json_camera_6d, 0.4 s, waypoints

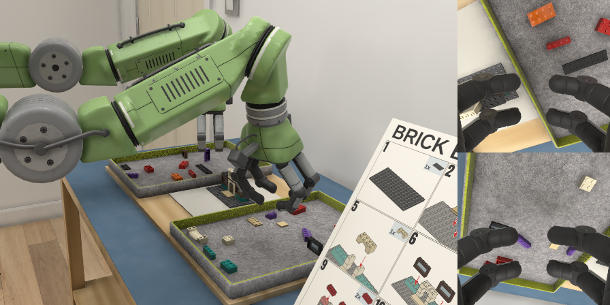R 78 79 815, 14 87 48, -79 -20 58, 24, tips 18 -20 130, 18 20 130, -18 20 131, -18 -20 131. L -41 -5 1114, -1 95 30, -6 -30 95, 24, tips 18 20 130, 18 -20 131, -18 -20 131, -18 20 131. Base. Camera 425, 1 -95 -31
{"right": {"position": [0.078, 0.079, 0.815], "rotation": [-0.600, 0.460, -0.654, -0.788, -0.199, 0.583], "gripper": 0.024, "thumb": [0.018, -0.020, 0.130], "index": [0.018, 0.020, 0.130], "middle": [-0.018, 0.020, 0.131], "ring": [-0.018, -0.020, 0.131]}, "left": {"position": [-0.041, -0.005, 1.114], "rotation": [-0.998, 0.013, -0.061, -0.062, -0.303, 0.951], "gripper": 0.024, "thumb": [0.018, 0.020, 0.130], "index": [0.018, -0.020, 0.131], "middle": [-0.018, -0.020, 0.131], "ring": [-0.018, 0.020, 0.131]}, "base": [0.000, 0.000, 0.000]}

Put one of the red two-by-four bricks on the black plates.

{"right": {"position": [0.078, 0.079, 0.815], "rotation": [-0.600, 0.460, -0.654, -0.787, -0.198, 0.584], "gripper": 0.024, "thumb": [0.018, -0.020, 0.130], "index": [0.018, 0.020, 0.130], "middle": [-0.018, 0.019, 0.130], "ring": [-0.018, -0.020, 0.130]}, "left": {"position": [-0.072, -0.007, 1.170], "rotation": [-0.768, 0.191, -0.611, -0.640, -0.247, 0.728], "gripper": 0.024, "thumb": [0.018, 0.020, 0.130], "index": [0.018, -0.020, 0.131], "middle": [-0.018, -0.020, 0.131], "ring": [-0.018, 0.020, 0.130]}, "base": [0.000, 0.000, 0.000]}
